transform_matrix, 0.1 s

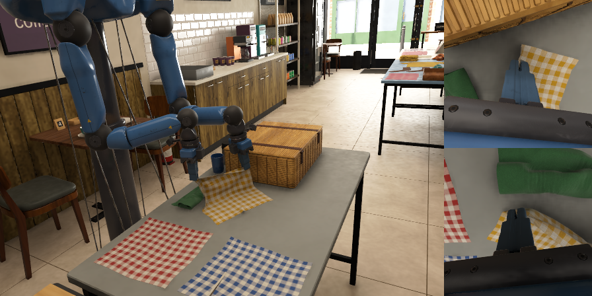R 360 -41 922, 0 0 -100, -22 97 0, 2. L 479 155 904, 10 17 -98, 89 -45 1, 2. Base. Camera 1058 -974 1451, -49 80 -34, 87 49 -7
right matrix: -0.975 -0.224 -0.002 0.360 -0.224 0.975 0.000 -0.041 0.002 0.001 -1.000 0.922; gripper: 0.002
left matrix: 0.442 0.892 0.096 0.479 0.875 -0.453 0.170 0.155 0.195 0.009 -0.981 0.904; gripper: 0.002
base: 0.000 0.000 0.000

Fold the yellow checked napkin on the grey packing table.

right matrix: -0.974 -0.225 -0.005 0.352 -0.225 0.974 0.000 -0.038 0.005 0.001 -1.000 0.912; gripper: 0.000
left matrix: 0.442 0.892 0.100 0.472 0.872 -0.453 0.185 0.158 0.210 0.005 -0.978 0.898; gripper: 0.005
